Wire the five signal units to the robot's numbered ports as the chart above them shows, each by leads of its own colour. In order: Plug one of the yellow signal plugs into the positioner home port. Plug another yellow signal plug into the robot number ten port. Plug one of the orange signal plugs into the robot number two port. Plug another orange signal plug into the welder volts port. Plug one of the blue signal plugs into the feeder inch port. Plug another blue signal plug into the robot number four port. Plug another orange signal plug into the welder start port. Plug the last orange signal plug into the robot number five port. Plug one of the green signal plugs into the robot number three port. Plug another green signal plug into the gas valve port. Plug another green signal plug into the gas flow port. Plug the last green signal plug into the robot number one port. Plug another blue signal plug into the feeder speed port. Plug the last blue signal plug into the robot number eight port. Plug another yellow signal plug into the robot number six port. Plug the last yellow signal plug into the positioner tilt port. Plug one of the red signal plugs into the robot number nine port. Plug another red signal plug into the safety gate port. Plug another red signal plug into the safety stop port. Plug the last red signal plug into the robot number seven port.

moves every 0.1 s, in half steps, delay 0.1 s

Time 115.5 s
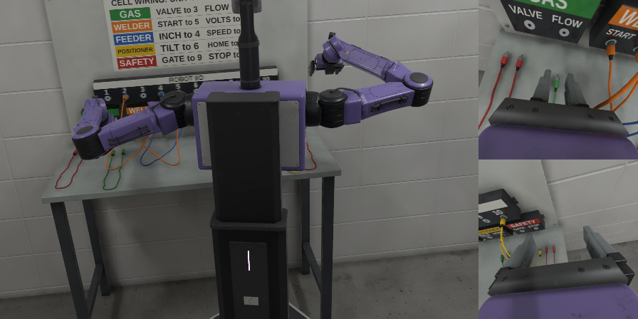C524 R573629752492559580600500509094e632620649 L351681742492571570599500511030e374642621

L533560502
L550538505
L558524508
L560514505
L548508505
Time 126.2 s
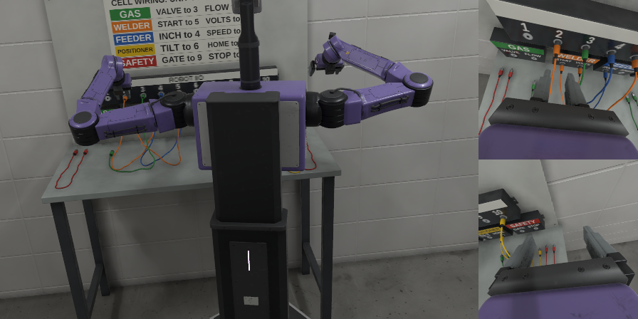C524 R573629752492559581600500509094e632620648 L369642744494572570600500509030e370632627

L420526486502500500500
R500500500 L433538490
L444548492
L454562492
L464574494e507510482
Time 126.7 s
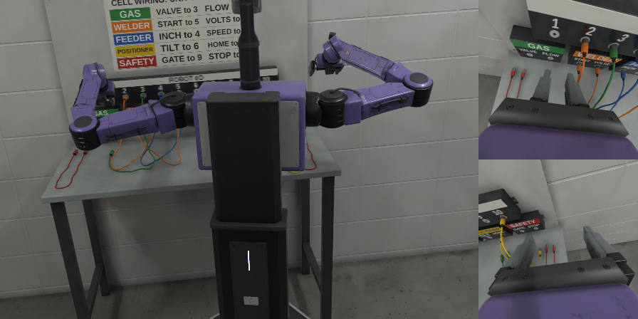C524 R573629752492559581600500509094e632620649 L355649742494571570600499509030e371635624

L475588494500500502500e507512484
L483598497e507512484
L491612498e508518486
L496626499e508520486
L498636498
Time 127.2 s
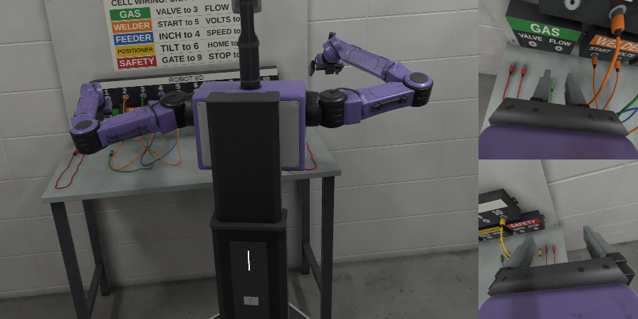C524 R573629752492559581600500509094e632620649 L351667742494571570600500509030e373637622

L500640500
L502628500
L502602498
L502568500
L500538498
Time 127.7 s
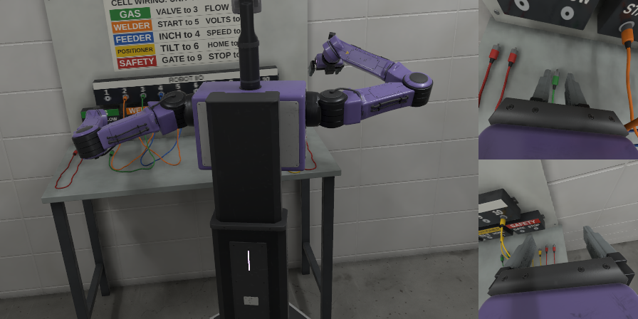C524 R573629752492559580600500509094e632620649 L351692742494571570600500509030e373641622

hold
hold
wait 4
L501506504
L499514508
L499526514500502500500
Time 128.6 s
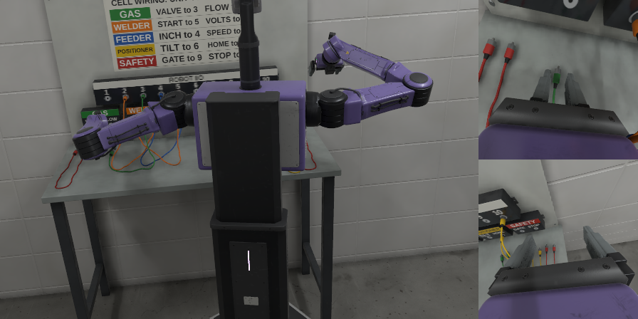C524 R573629752492559581600500509094e632620649 L351695742494571570600500509030e374642622

L497536519
L497536519500504500500
L499530514
L499518508
hold
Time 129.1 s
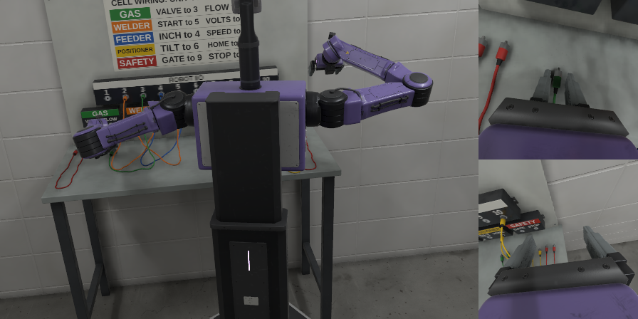C524 R573629752492559580600500509094e632620649 L351701745495571570600500507030e372643627

L500502502
L500500502500500500470
hold
L500500500
hold
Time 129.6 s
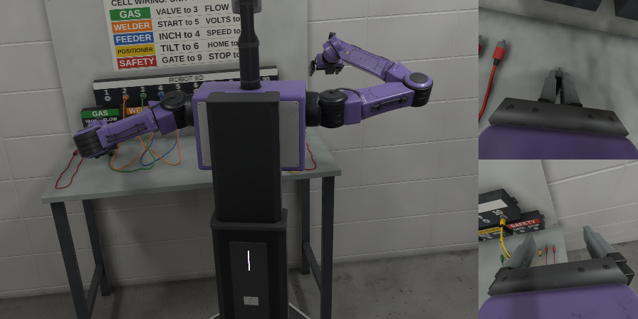C524 R573629752492559581600500509094e632620649 L351702745495571570600500507015e372643627

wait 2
L501486494
L500470488
L497450484
L489436486
L475426498500498500500
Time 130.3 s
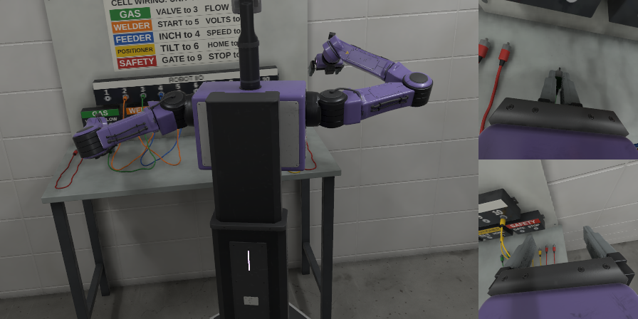C524 R573629752492559581600500509094e632620649 L350696743495571570600500507015e373642624

L460418513
L444414529500496500500
L434412537500496500500
L432424539
L434442539500496500500
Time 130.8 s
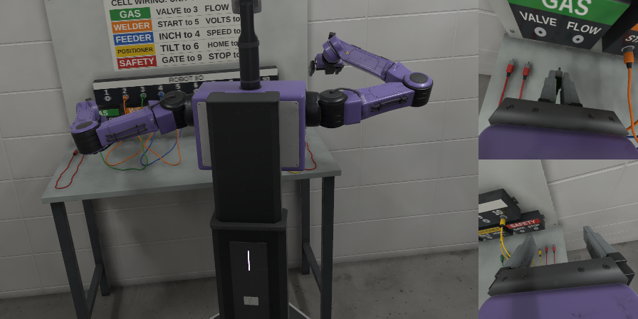C524 R573629752492559581600500509094e632620649 L340680748494571570600500509015e371639630

L442472541
L451494544502496500500
L464514545
L477520541
L489516528
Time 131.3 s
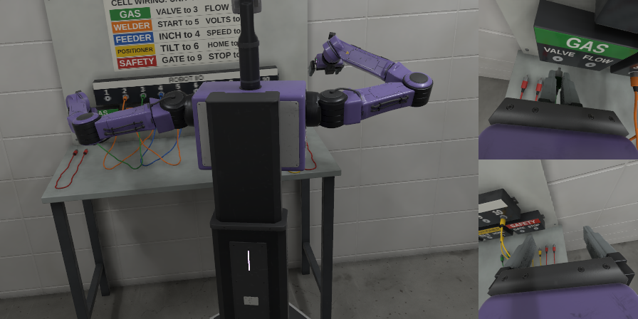C524 R573629752492559581600500509094e632620649 L331678757493571570599499510015e369636641

hold
L499504504
hold
hold
L500500500
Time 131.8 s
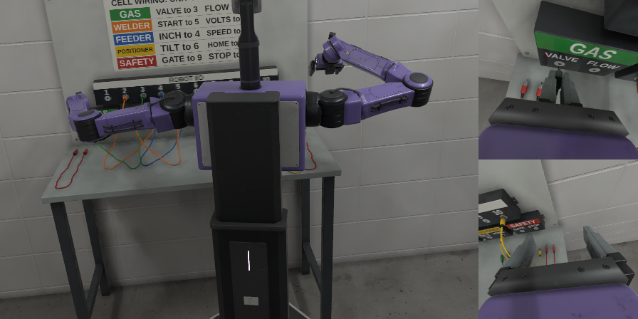C524 R573629752492559581600500509094e632620649 L330679758493570571599499511015e369635643

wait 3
L501498504496498501500
L499498508494498501500
L499498514494498501500
L499498516
L497500519
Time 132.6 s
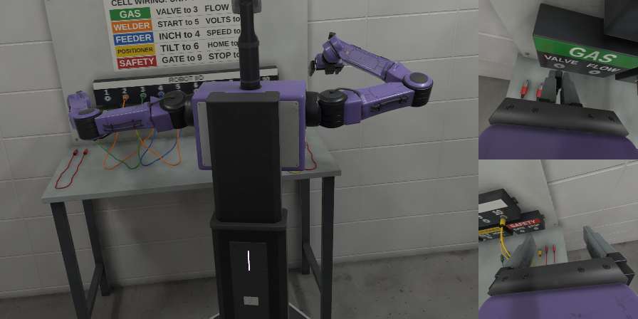C524 R573629752492559581600500509094e632620649 L330679760492572569599500512015e368634645

L498500521
L498500525
L497500527
L496500525
L498500521
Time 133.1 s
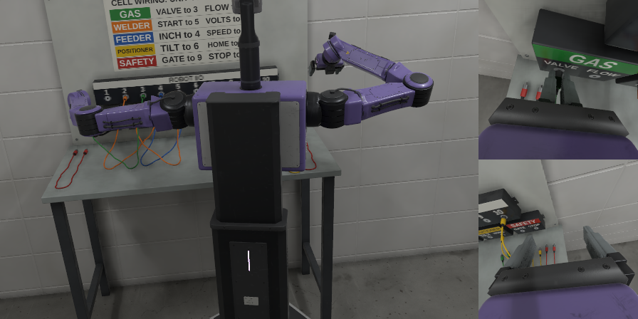C524 R573629751492559581600500510094e632620649 L330679762492573567599500512015e368633649

L499500506
L499500496
L501498494
hold
hold
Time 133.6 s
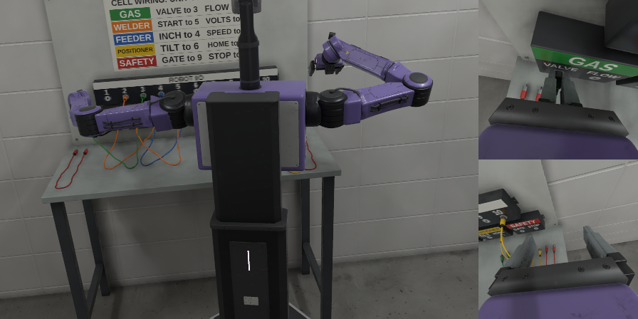C524 R573629752492559580600500509094e632620648 L330679763491572568599500512015e368633648

L501498496500500500500
R500500500
R500500500
hold
L501498496500500500515
hold
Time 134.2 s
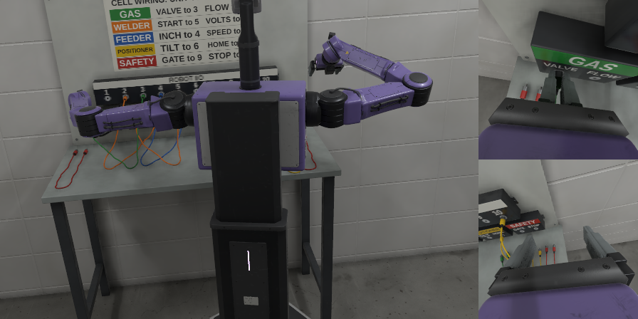C524 R573629752492559580600500509094e632620649 L330679763491572569599500512015e368633648

hold
hold
R502500500 L502494498
L504478487
L511456472
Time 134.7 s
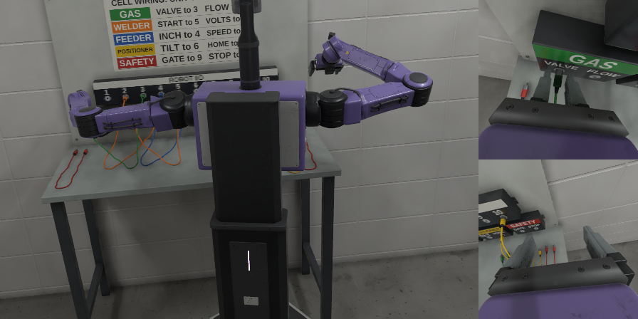C524 R573629752492559580600500509094e632620649 L330678761491572568599500512030e368634647

L523432457
L537410448
L553394446500498500500e505500438
L562392448e506498444
L565402454
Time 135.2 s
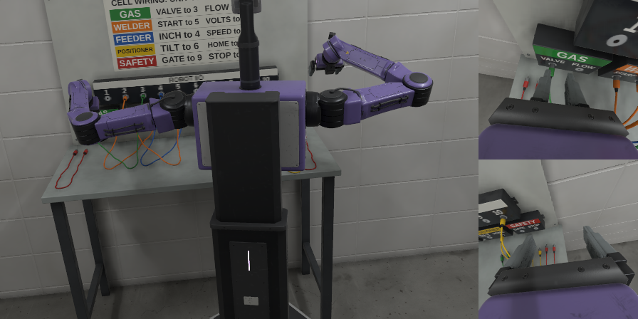C524 R573629752492559581600500509094e632620649 L337661752491572569599501513030e369635636

L564416462498498500500
L564432470498498498500
L567442476500496498500
L574450480
L581458485500496500500
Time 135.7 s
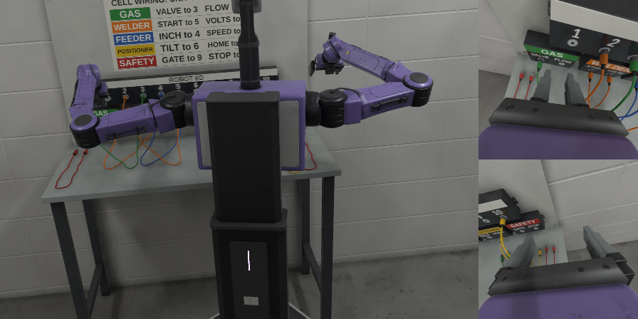C524 R573629752492559580600500509094e632620648 L350647746489572568599500515030e370635630

L588466490
L597474496500496500500
L608482503500496500500
L623488506500494500500
L636494510500494500500
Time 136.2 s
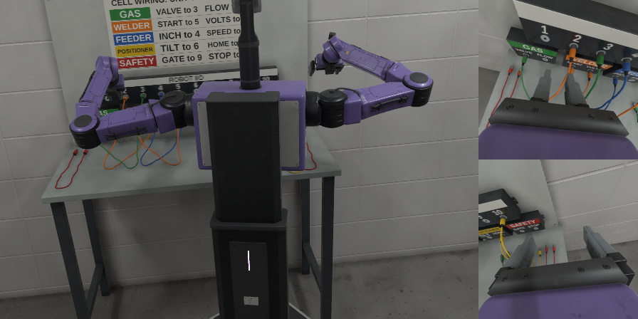C524 R573629752492559581600500509094e632620648 L369642745487572568598501518030e370634630

L645498512500494500500
L649500513500494500500
L651500515500494500500
L651500513502494498500
L651500513502494500500
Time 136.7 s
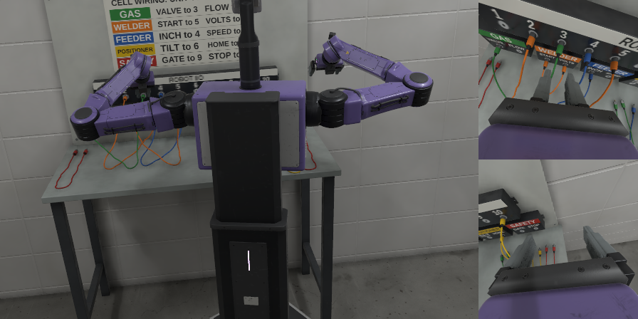C524 R573629752492559581600500509094e632620648 L398642748484572568597501523030e368630642

L651500513502494500500
L651500513500494500500
L651500515500494500500
L647500514500494500500
L641502513502494500500e554460641
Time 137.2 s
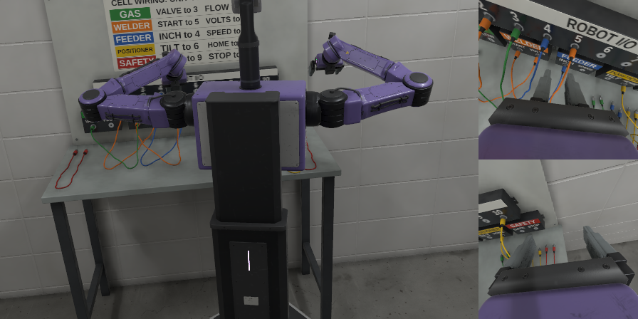C524 R573629752492559581600500509094e632620648 L428642751481572567596501527030e371621667

L630506511
L618514509500496498500
L603522509500496498500
L589530508500496500500
L580542506
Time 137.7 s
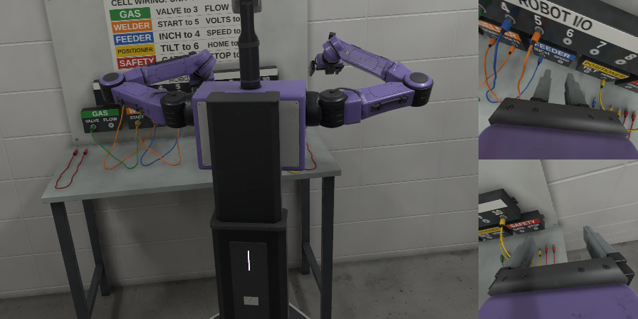C524 R573629752492559580600500509094e632620648 L451645753478571566595500531030e384615689

L572552505502498500500
L565564502500498500500
L555570502
L549578501500498500500
L545592502
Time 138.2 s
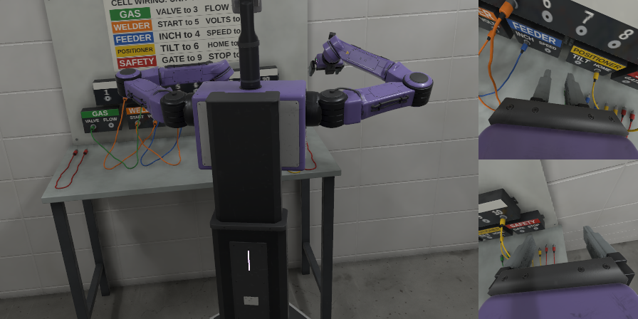C524 R573629752492559580600500509094e632620648 L463657753477571566595501532030e394617700

L543608502
L545624502
L545634500500498500500
L547638500e557570534
L542626498
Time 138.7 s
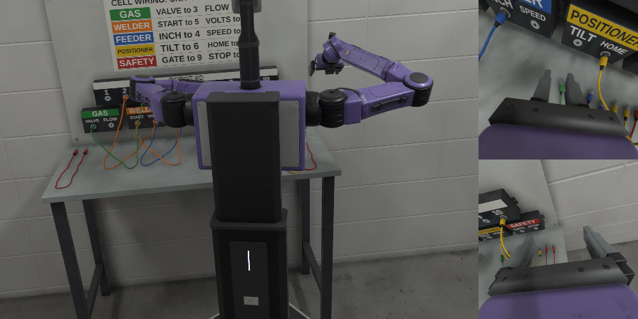C524 R573629752492559580600500509094e632619648 L472680754475571566594501534030e404626708

L534602498
L522570498
L512538498
hold
hold
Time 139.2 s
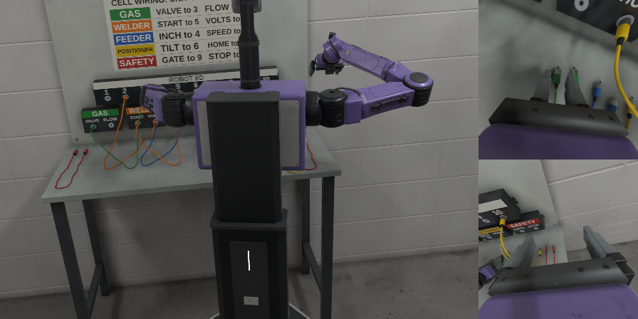C524 R573629752492559580600500509094e632619648 L477694754476571566594501534030e409633710

hold
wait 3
L498506502502496498500
L497514507502494498500
L494528513502492498500
L491538520
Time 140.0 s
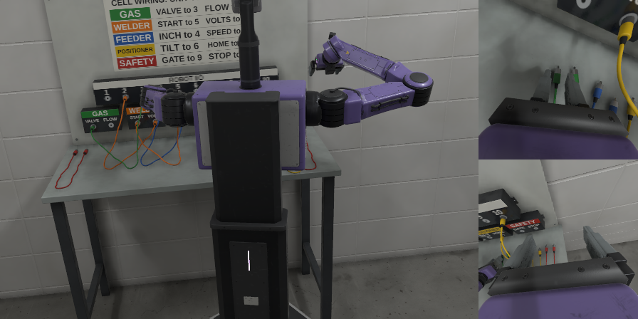C524 R573629752492559581600500509094e632619648 L477696754475571566593500536030e410634710

L491538520500496500500
L495532517
L498520509
hold
hold
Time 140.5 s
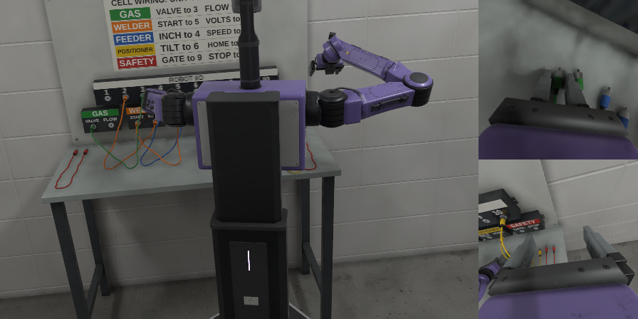C524 R573629752492559581600500509094e632619648 L476702757474571565593500538030e411638710

L500500500500500500470
L498500500
hold
hold
L500500500
hold
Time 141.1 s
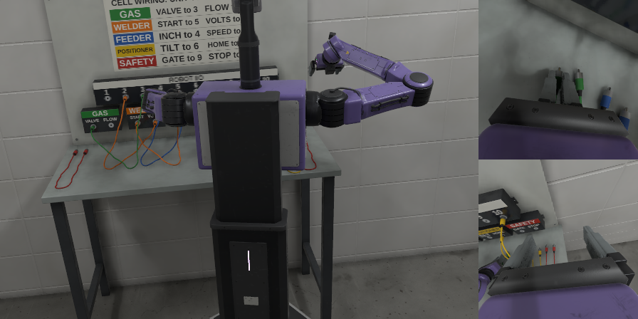C524 R573629752492559581600500509094e632619648 L475702757474571565593500538014e411638710

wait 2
L502484491
L505464485
L509432480
L509404480
L505380485
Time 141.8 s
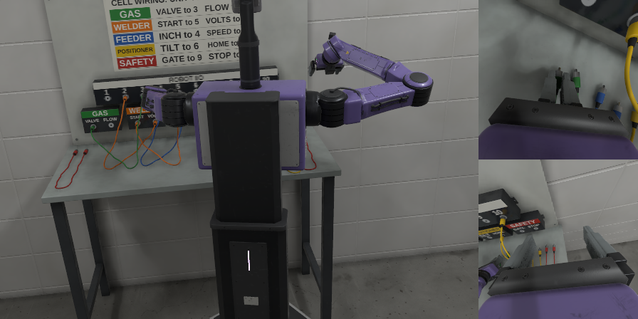C524 R573629752492559581600500509094e632619648 L477694755474571566593499538014e410633711

L502364491500502500500
L499352496
L498350498500502500500e486428490
L498360498500502500500
L494376499500502502500
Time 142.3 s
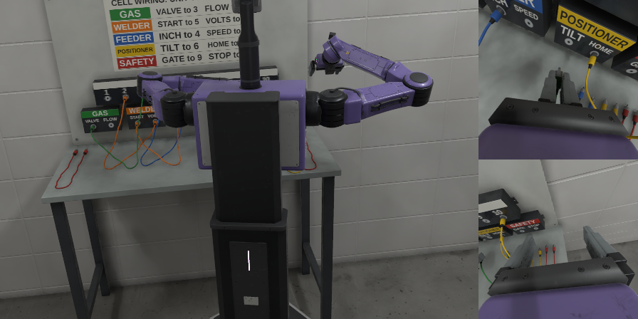C524 R573629752492559581600500509094e632620648 L477666754475571566593499536014e407619709

L486392499500502502500
L477406498500504500500
L469420498500504500500
L459432497500504500500
L448444495
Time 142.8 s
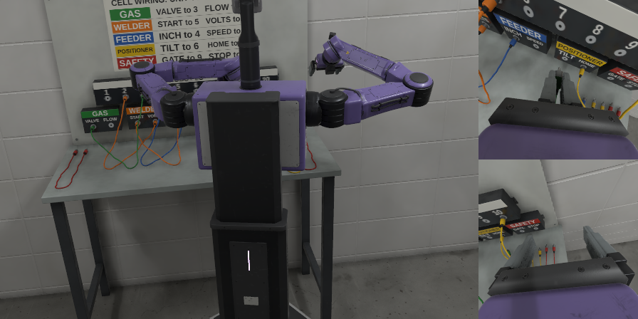C524 R573629752492559581600500509094e632620648 L473649754476571567594499534014e404612706

L438454495500504500500
L430464493500504500500
L419474492500504500500
L403484491500504500500
L386492490500506500500
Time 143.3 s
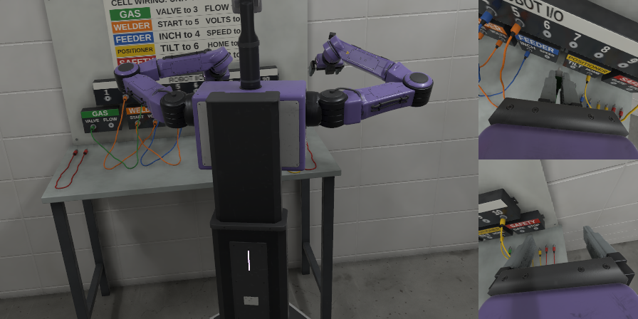C524 R573629752492559581600500510094e632620648 L460641752478571567595499531014e392611698

L370498489500506500500
L357500488500508500500
L353498486500508502500
L351498487500508502500
L351498487500508502500
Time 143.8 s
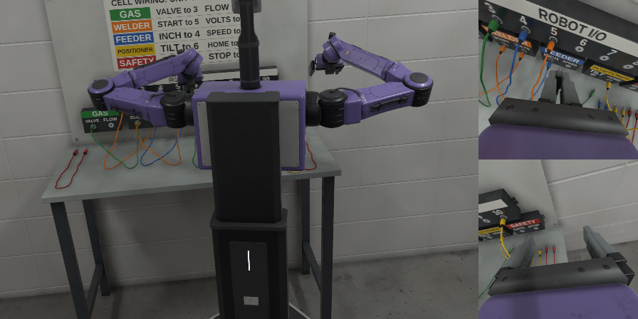C524 R573629752492559581600500510094e632620648 L431640750482571569597499526014e372621669

L351500487500506500500
R500500500 L349502487500506500500
L349500485500506500500e493538373
L349500487500508500500e502532388
L349500485500508500500
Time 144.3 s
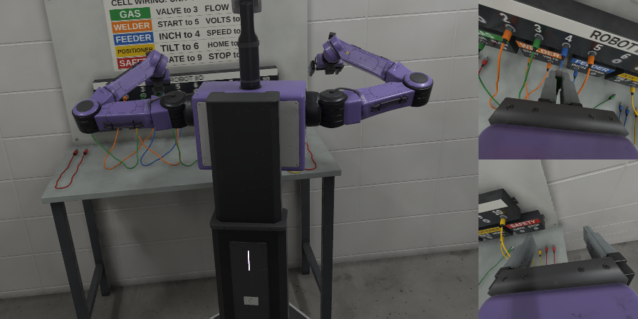C524 R573629752492559581600500510094e632620648 L402640748486571569598499521014e368629642

L349500487500508500500
L351498487500508500500
L359500487
L370504489500506502500
L385510493500506502500
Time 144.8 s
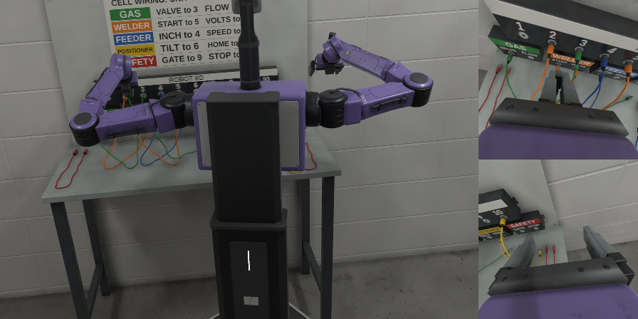C524 R573629752492559581600500510094e632620649 L373640745490571570599499516014e370634630

L398518496
L413528502500504500500
L424538506
L439548511500502500500
L452554515500502500500e500500500
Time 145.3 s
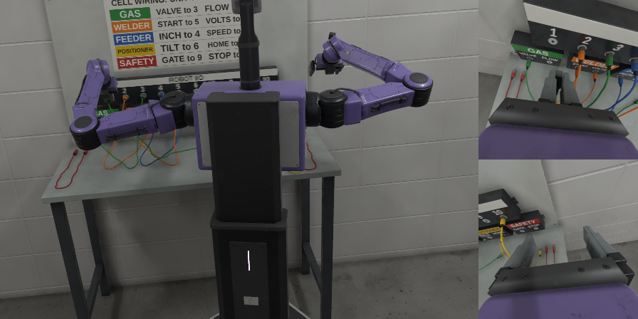C524 R573629752492559581600500509094e632620649 L355646746492571570599499512014e370636629

L465564519
L476574523
L483592530
L491608538
L492614544
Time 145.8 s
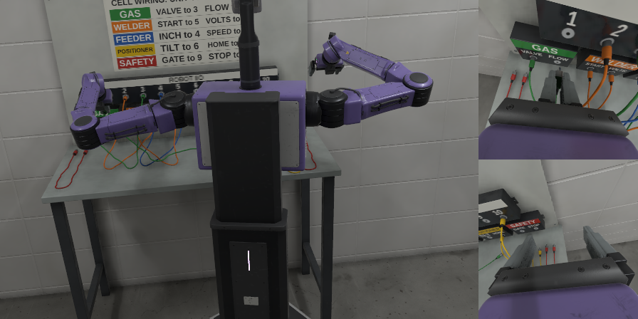C524 R573629752492559581600500509094e632620649 L350659750492571570599500512014e370636630

L495610548
L495588548
L496564543
L498536531
hold
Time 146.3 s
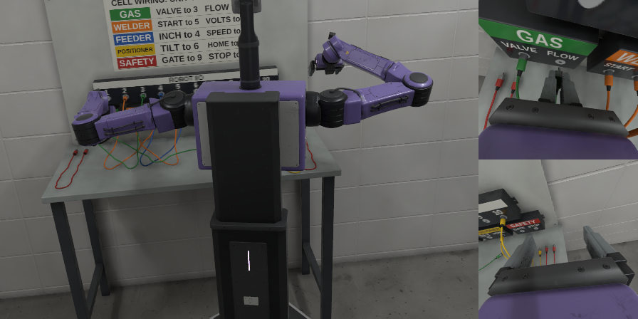C524 R573629752492559580600500509094e632620648 L349679760492571570599499512014e369636639

hold
hold
hold
L500500500500502500500
hold
hold
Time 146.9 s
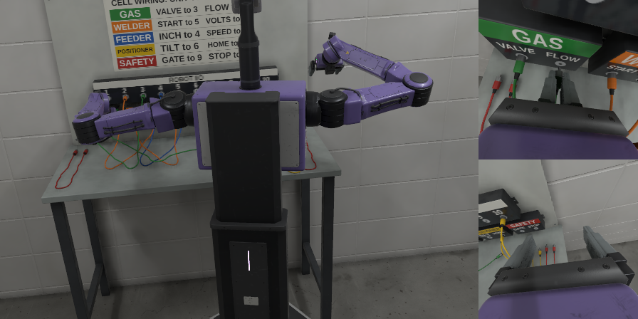C524 R573629752492559581600500509094e632620649 L349679760492571570599500512014e369636639

hold
L502498500
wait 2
L501498504498498500500
L499498508496498501500
L501498514
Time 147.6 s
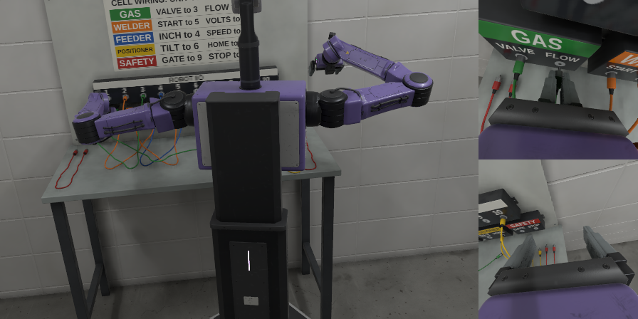C524 R573629752492559581600500509094e632620649 L349679761492571570599500511014e369636639

L499498516
L498500521
L498498523
L498498525
L497500527500500500500
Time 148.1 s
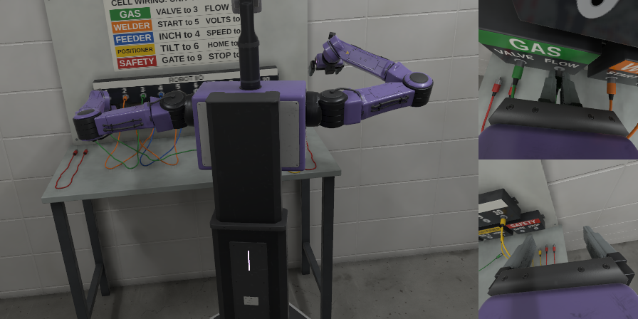C524 R573629752492559581600500510094e632620649 L349679763492573568599500512014e368634643

L496500525
L498500521
L499500506
L501498496
hold
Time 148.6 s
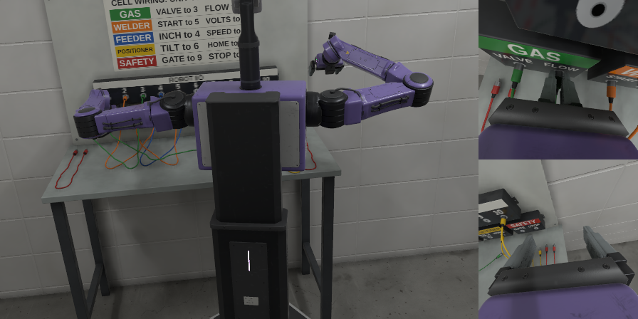C524 R573629752492559581600500510094e632620649 L348679765492573568599500512014e368633646

L501498496
hold
L501498496
R500500500
hold
L501498496500500500516
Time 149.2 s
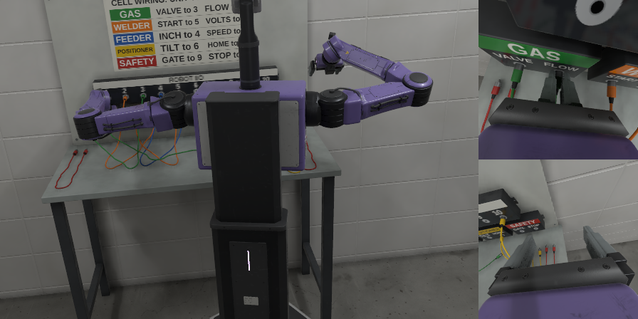C524 R573629752492559580600500509094e632620649 L348679765491572569599500512014e368634644

hold
hold
hold
L501492496
R502500500 L504480487
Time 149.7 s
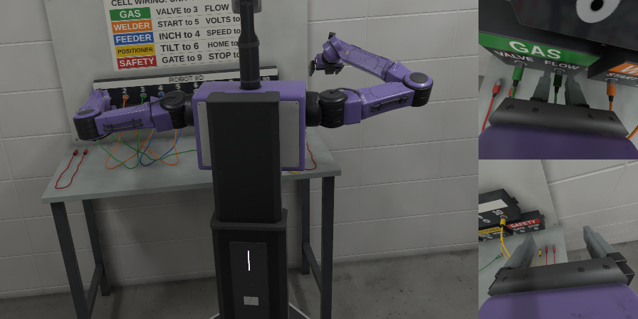C524 R573629752492559581600500509094e632620649 L348679764491572568599500512030e368634643

L507452470
L507422452
L507396440
L507384436
L509388439500502500500e506500456
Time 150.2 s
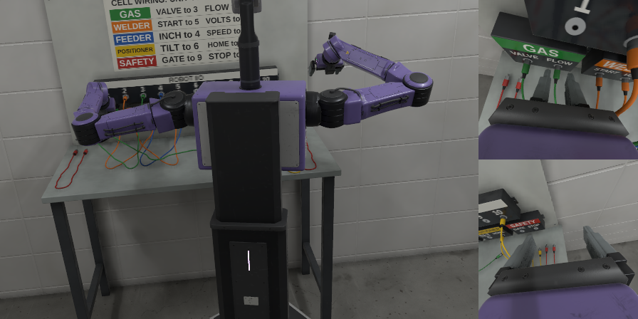C524 R573629752492559581600500509094e632620648 L350664755491572569599500512030e369636636

L515402448e504494469
L521420460500504498500
L531436468500508498500
L540446476500510498500
L551456480500514500500
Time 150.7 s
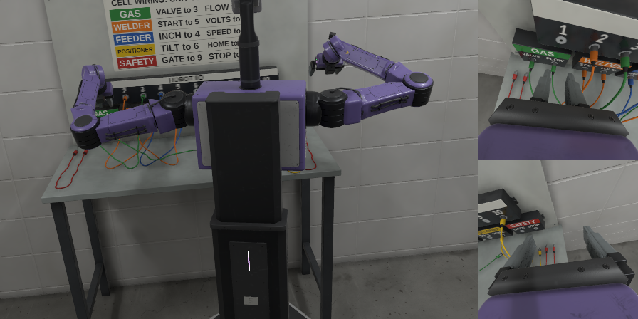C524 R573629752492559581600500509094e632619648 L353649747493572569600500510030e370636631

L565462488500516500500
R500500500 L582470493500520500500
L597476498500524500500
L611486504500528500500
L623492508500532500500
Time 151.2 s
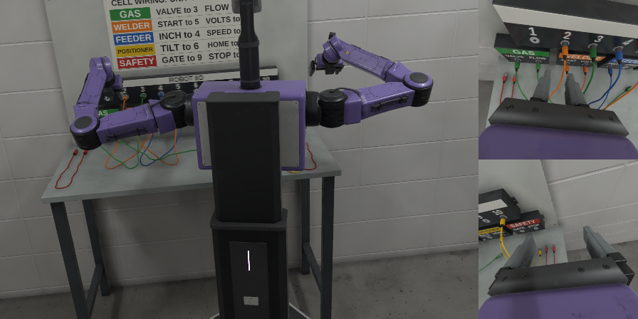C524 R573629752492559581600500509094e632619648 L368642745502572570600500498030e370636630

L638496511500536500500
L647498514500538500500
L653500515500538500500
L655500514502540498500e491480540
L657500512502540498500
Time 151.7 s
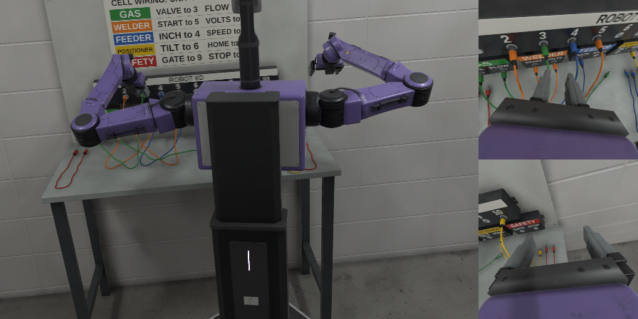C524 R573629752492559581600500509094e632620648 L399642748520572567596500471030e369635636

L655500512502540498500
L655498512500540498500
L655498512500540500500
L655500512502540500500
L652500511502538500500
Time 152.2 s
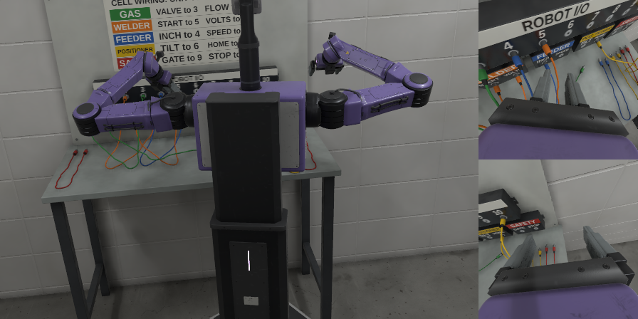C524 R573629752492559581600500509094e632620649 L429641751537572559585500447030e368629650

L644502510502536498500
L632504510502534498500
L614508510502530498500
L599516508502526498500
L585526509500522498500
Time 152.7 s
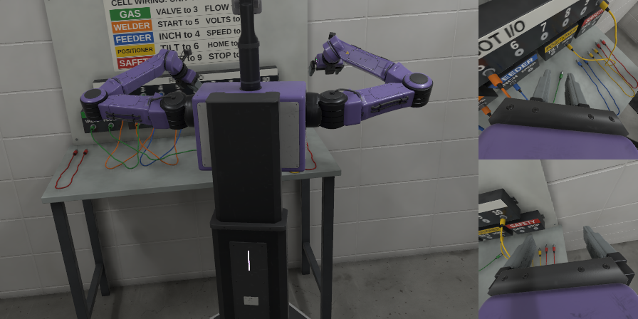C524 R573629752492559581600500509094e632620649 L455643753550571550571500429030e371623666

L575540509500520498500
L563552511500516500500
L553562511502514500500
L541572511502510500500
L528580509502508500500
